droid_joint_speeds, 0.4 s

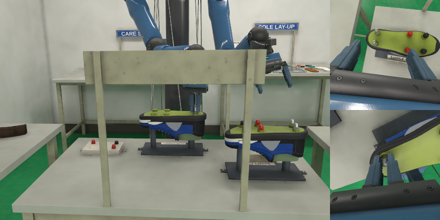R joints -36 37 58 0 -96 -132, 538 123 970, 0 0 -100, -20 -98 0, 14. L joints 19 19 100 0 -79 160, 639 408 1085, 61 21 -77, 6 -97 -21, 94. Torso joints 800. Base. Camera 1803 151 1304, -96 -12 -26, -12 99 -2

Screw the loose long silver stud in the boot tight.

[0.00, -0.01, 0.01, 0.00, -0.01, 1.73, 0.91, 0.00, 0.00, 0.00, 0.00, 0.00, 0.00, 0.00, 0.000, 0.000, 0.000, 0.000]
